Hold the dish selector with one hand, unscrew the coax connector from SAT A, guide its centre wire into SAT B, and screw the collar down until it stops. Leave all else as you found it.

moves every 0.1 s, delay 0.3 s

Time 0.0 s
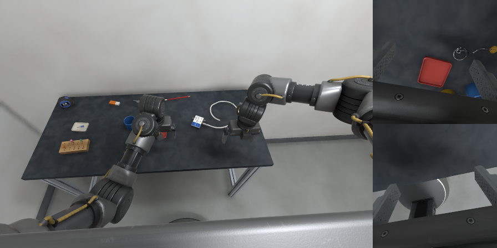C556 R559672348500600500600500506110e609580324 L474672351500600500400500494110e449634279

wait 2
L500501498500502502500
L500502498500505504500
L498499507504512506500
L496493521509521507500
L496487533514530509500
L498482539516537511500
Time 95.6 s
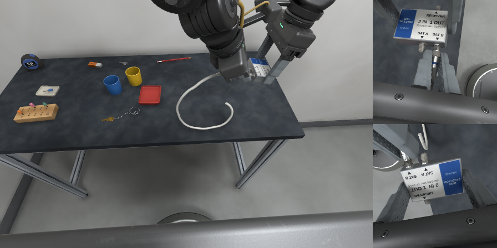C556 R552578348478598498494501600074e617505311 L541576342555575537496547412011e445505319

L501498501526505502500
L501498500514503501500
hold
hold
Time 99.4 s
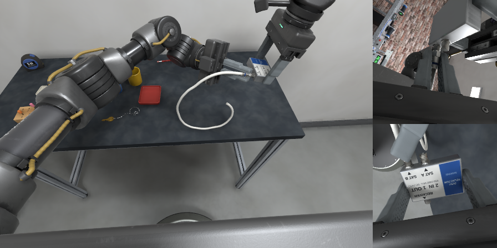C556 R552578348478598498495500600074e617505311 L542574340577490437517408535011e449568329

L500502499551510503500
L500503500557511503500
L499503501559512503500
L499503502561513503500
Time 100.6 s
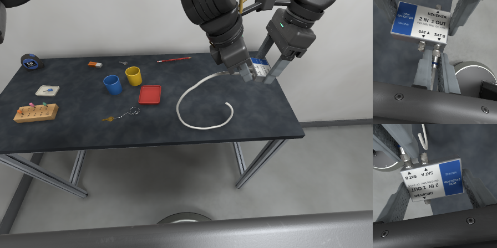C556 R553578348478598498494501600074e617506311 L542576342554583514503515401011e443510321

L501497502538509502500
L501497501528506501510e521502498
L501498501515503501508
hold
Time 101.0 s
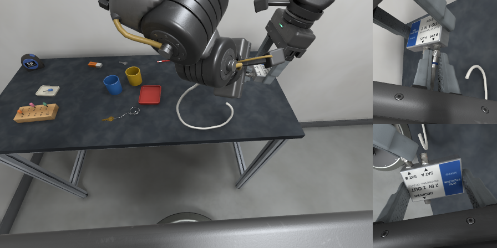C556 R552578348479598498494500600074e617505311 L541576343557555561487579441011e451503317

hold
hold
L499501500492498499500
L499501499483496499500
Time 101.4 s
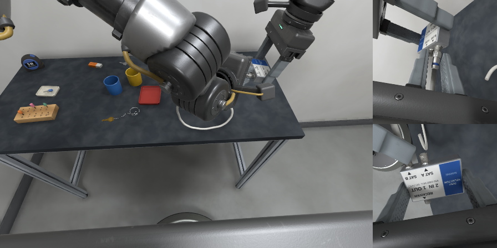C556 R552579348479598498494500600074e617506311 L542575343561539570483592464019e457504316

L499501499470494498500
L499502498460492498500
L497502498450490497500
L496501497443489497500
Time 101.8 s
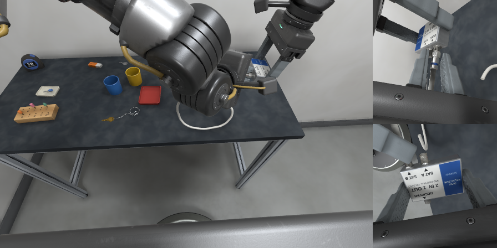C556 R552579348478598499495500600074e617506311 L542576343559545567484587454019e455503316

L497501496439488497500
L499500496437488497500
L501500495438488497500
L502499496437488497500
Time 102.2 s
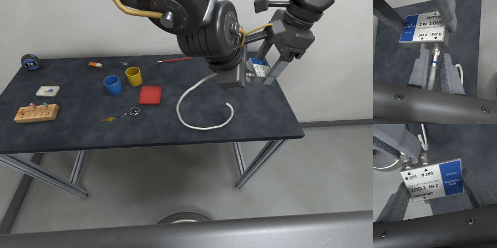C556 R552579348479598499495500600074e617506311 L541576342554579527499533406019e442509321

L503499495437487497500
L503498496438487496500
L503498496439488496500
L502498497440488497500
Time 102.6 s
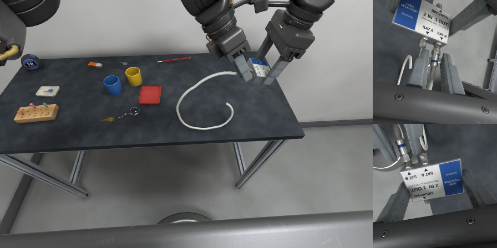C556 R552579348479598499495500600074e617506311 L541576341557578474513460409019e444522326

L501498498444489497500
L500497499450490497500
L500498499461493497500
L500499499471495498482
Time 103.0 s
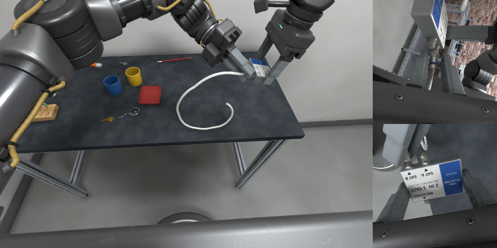C556 R552579348479598499495500600074e617506311 L542575340571527434521404483019e450551330

L500499499484497499500
hold
L500499499499500500500
L500499499501500500500
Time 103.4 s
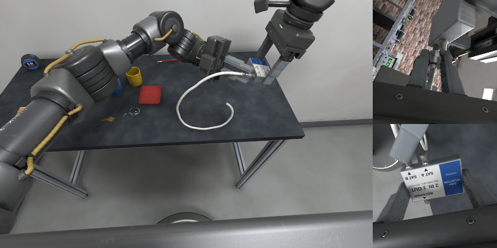C556 R552579348479598499495500600074e617506311 L542574340577492437517407534011e449570328

L500500499508502500500
L500500499517504501500
L500501499530506502500
L500502499541508502500
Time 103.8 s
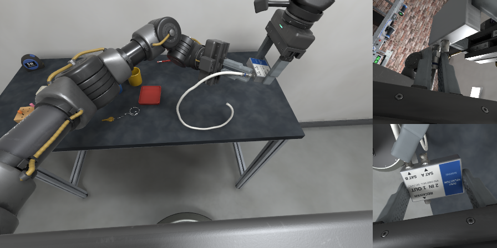C556 R552579348478598498495500600074e617506311 L542574340578490438517408536011e448570328

L500503499550510502500
L500503500556511502500
L499503501559512503500
L499502502561513503500e488442490
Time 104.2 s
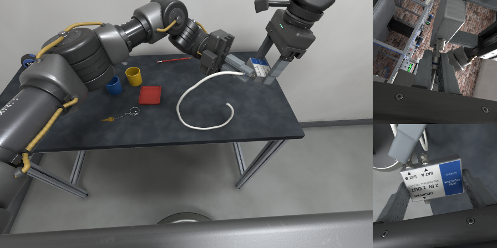C556 R552579348478598498494501600074e617506311 L542575339572516433520402498011e450553330

L499502502560513503500
L499501503561513503500
L499500504561512503500
L499499504561513503500
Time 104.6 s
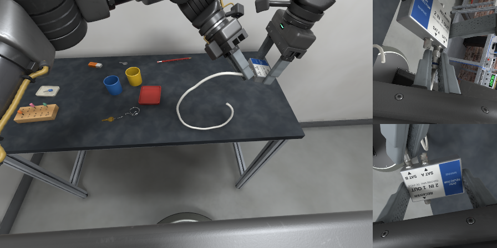C556 R553579348478597498494501600074e617506311 L542576340561567457517436426011e447528328

L500498504560513503500
L501498504559513503500
L501497503556512503500
L501496502549510503500
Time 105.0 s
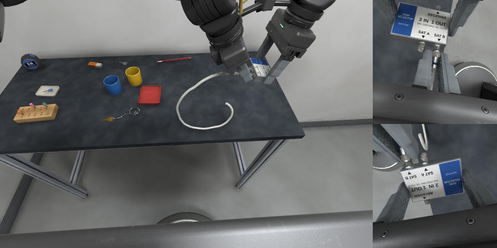C556 R552578348478598498494501600074e617506311 L542577342554583514503515401011e443510321

L501497502538508502500
L501497501527506501500e520503498
L500498501515503500500
L500499500506501500500
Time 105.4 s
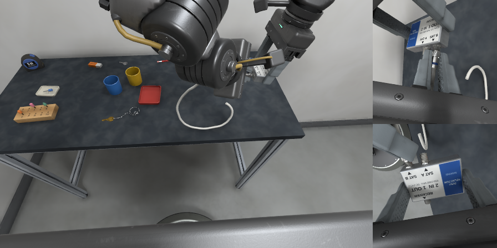C556 R552578348479598498494501600074e617505311 L542576343557555561487579441011e452502317

hold
L500499500500500500500
hold
hold
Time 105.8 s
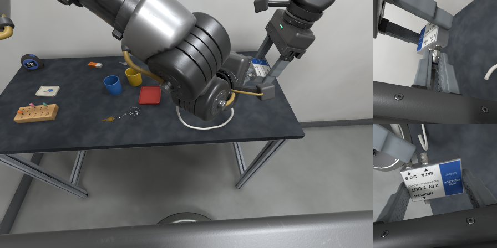C556 R552579348479598498494500600074e617506311 L542575343560539570483592464011e457503316

L500499500500500499510
L500499499500500499508
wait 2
L500500500
hold
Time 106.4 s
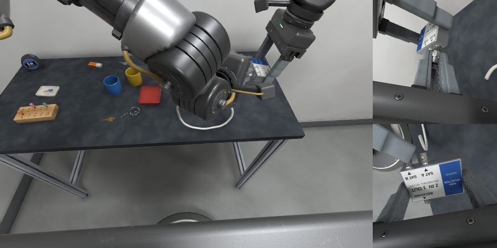C556 R552578348478598498495500600074e617506311 L542575343561539570483592464011e457503316

L500501500499500500500
L500500500492499500500
L500500499483497500500
L499501499471494499500
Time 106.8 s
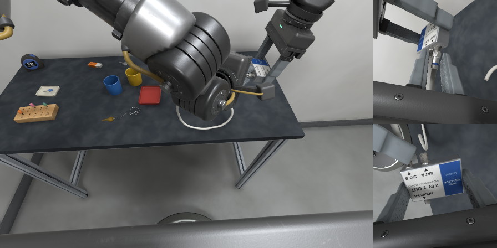C556 R552579348479598499495500600074e617506311 L542575343561539570483592464019e457504316

L498502498460492498500
L497502498450489497500
L496501497443488497500e474515511
L497501496439488497500e483525514
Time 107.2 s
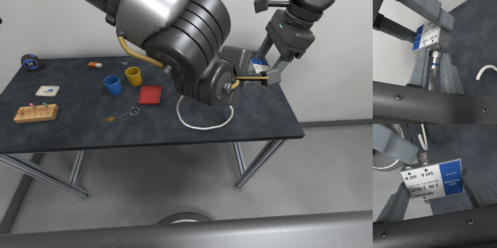C556 R552579348478598499495500600074e617506311 L542576343558553562486582444019e452503316

L499500496438488497500e493533516
L501500495437488497500e504543518
L502500496438488497500
L503500496437487497500
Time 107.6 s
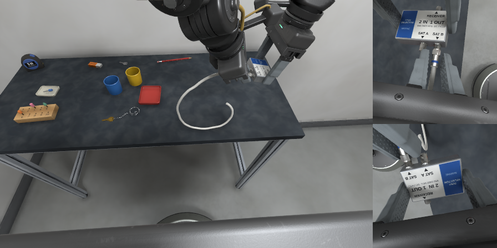C556 R552578348479598499495500600074e617506311 L541576342554582520501523403019e443508321

L504499496437487497500
L503498496438488497500
L502497497440488497500
L501498498443488497500
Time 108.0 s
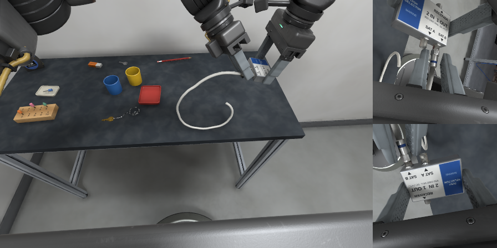C556 R552578348479598499495500600074e617505311 L542575340561565455518433428019e448532328

L500498499450490497500
L500499500460492498500
L500499500471495499482
L501499499484497499500
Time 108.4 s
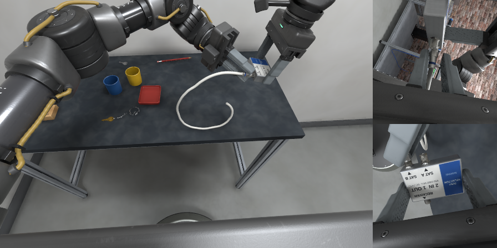C556 R552578348478598499495500600074e617505311 L542574339572520433521402492019e450551330

hold
hold
hold
hold
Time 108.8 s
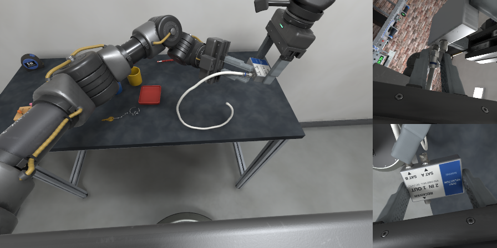C556 R552578348478598499495500600074e617505311 L542574340577490438517408536012e448570328

hold
L500500499508502500500
L500500499517503500500
L500501499530506501500
L500502499540508502500
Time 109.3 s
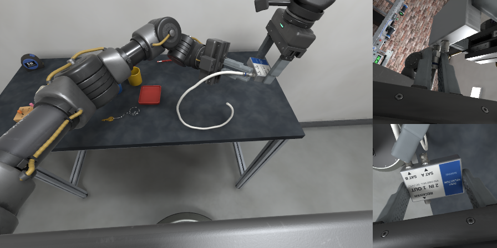C556 R552578348478598498495500600074e617505311 L542574340577490437517408536011e448570328

L500502499551510503500
L500503500556511503500
L499503501560513503500e494437493
L499503502561513503500
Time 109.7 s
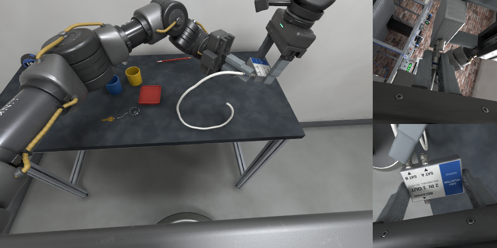C556 R553578348478598498494501600074e617506311 L542575339571522433521403490011e450547330

L499502503561513503500
L499501504560513502500
L499500504560513502500
L500499504562513502500
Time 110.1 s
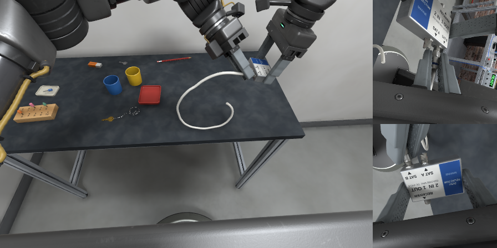C556 R553578348478597498494501600074e617506311 L542576340559572463516444419011e446522326

L500498504561513503500
L501497503559513503500
L501497503555512503500
L501497503549510503500e529491491
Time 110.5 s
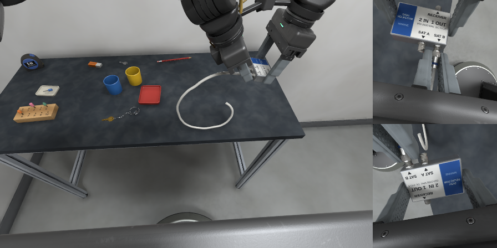C556 R553578348478598498494501600074e617506311 L542576342554583514502515401011e443509321

L501497502539508502500
L501497501528506501510
L501498500515503501508
hold
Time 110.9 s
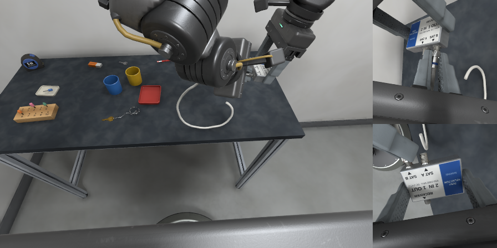C556 R552578348479598498494500600074e617505311 L542576343558551563486583446011e454502316

L500500500501500500500
L500500500499500500500
L499501500492499499500
L499501500483497499500
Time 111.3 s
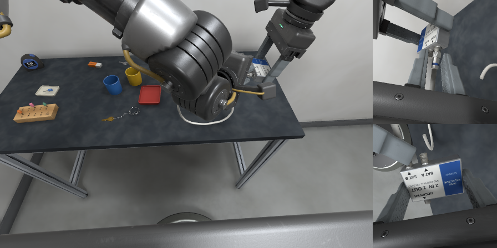C556 R552578348479598498494500600074e617505311 L542575343560539570483592464018e457503315

L499501500471494498500
L499502498460492498500e475497503
L497502498449489498500
L496501497443488498500
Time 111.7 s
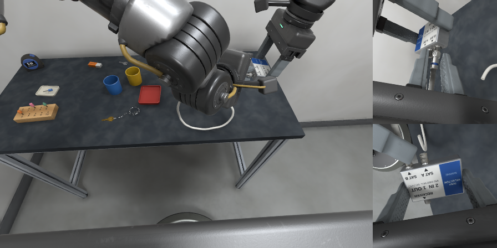C556 R552578348478598499495500600074e617505311 L542575343560545566484587454019e454503316

L497500496438488497500
L498500495437488497500
L500501496438488497500
L502501496438487497500
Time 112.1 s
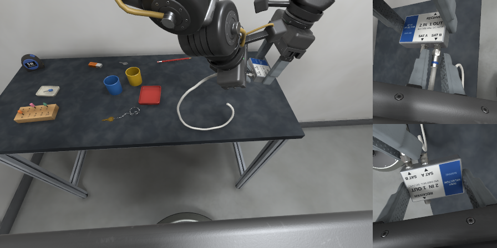C556 R552579348479598499495500600074e617506311 L541576342554577534496543410019e444505319

L503500496437487497500
L504498496438488497500
L503498497438488497500
L502497497440488497500
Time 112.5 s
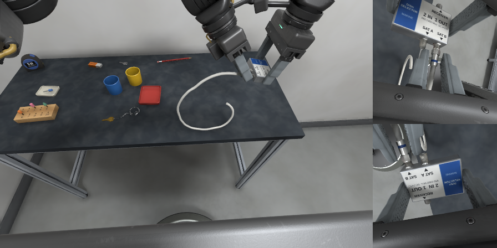C556 R552579348479598499495500600074e617506311 L541576341558578474513460409019e444521326

L501498498444488497500
L500498498450490497500
L500498499460492498500
L500498500471494498482
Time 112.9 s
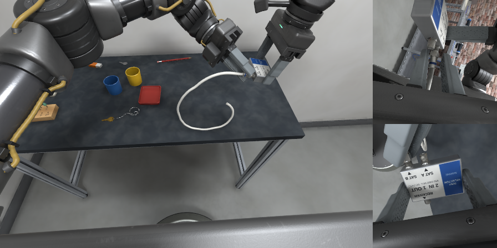C556 R552579348478598499495500600074e617506311 L542575340570527434521404483019e450551330

L500499500484497499500
L500500499
hold
L501499499501500500500
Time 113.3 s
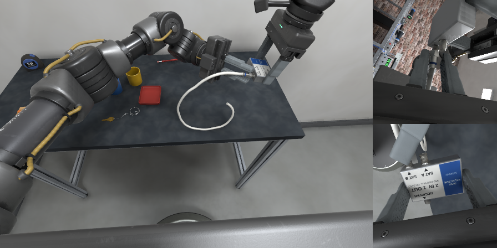C556 R552579348479598499495500600074e617506311 L542574340577493437518407531019e448567329

L500500499508502500500
L500500499517504500500
L500501498530506501500
L501502498540508502500
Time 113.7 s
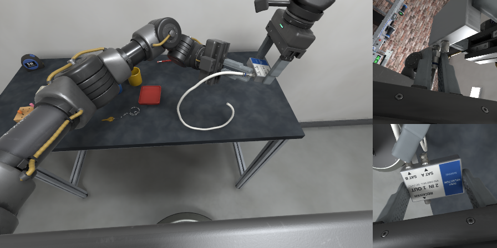C556 R552578348478598498495500600074e617506311 L542574340577490438517408536011e448570328

L500502499551510503500
L500503500557512503500
L499503501560512502500
L499503502560513502500e487444490
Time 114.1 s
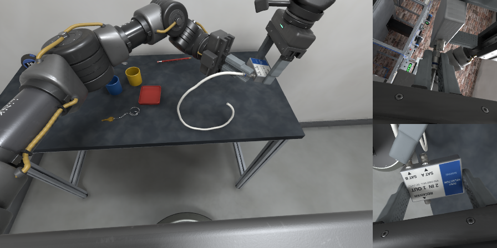C556 R553578348478598498494501600074e617506311 L542575339572516433520402499011e450554330

L499502503561513503500
L499501504562513503500
L500500503561513502500
L500499503560513502500
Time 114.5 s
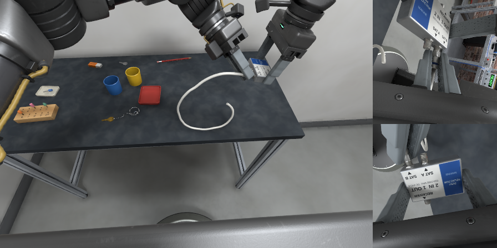C556 R553578348478597498494501600074e617506311 L542576340561566456517435426011e447528328

L500498504561513503500
L500497504559512503500
L501497503555512503500
L501497503549511503500
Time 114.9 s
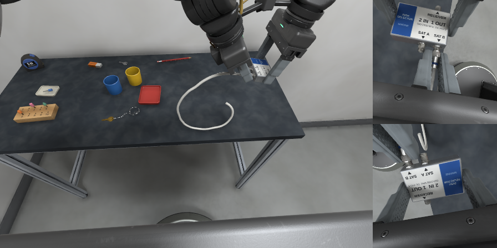C556 R553578348478598498494501600074e617505311 L542576342554581521500525403011e444505319

L501497502538508502500
L501497501528506501500
L501498501516503501500
hold
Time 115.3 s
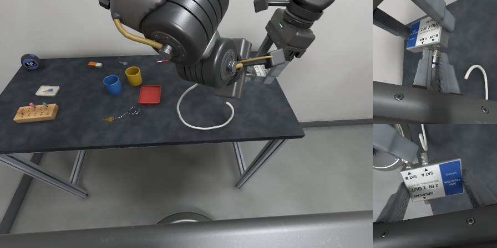C556 R552578348479598498495500600074e617505311 L542576343558551563485583446011e454502316

hold
hold
hold
hold
